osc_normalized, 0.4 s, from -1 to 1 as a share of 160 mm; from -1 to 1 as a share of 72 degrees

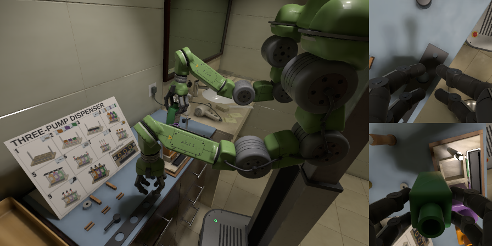R 482 -150 214, 10 5 -99, -88 47 -6, 44, tips 18 -29 146, 18 30 146, -18 30 146, -18 -30 146. L 462 230 84, 0 -1 -100, -98 -19 0, 12, tips 18 14 146, 18 -14 147, -18 -14 146, -18 14 147. Base. Camera 287 656 650, 15 -84 -52, -97 -22 8

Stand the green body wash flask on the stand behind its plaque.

[-0.319, 0.090, -0.138, -0.012, -0.021, 0.146, 0.54, 0.000, 0.000, 0.000, 0.000, 0.000, 0.000, 0.000, 0.000, 0.000, 0.000, 0.000, 0.000, -0.003, 0.001, 0.001, 0.000, 0.000, 0.000, 0.80, 0.000, 0.000, 0.000, 0.000, 0.000, 0.000, 0.000, 0.000, 0.000, 0.000, 0.000, 0.000, 0.000, 0.000, 0.000]
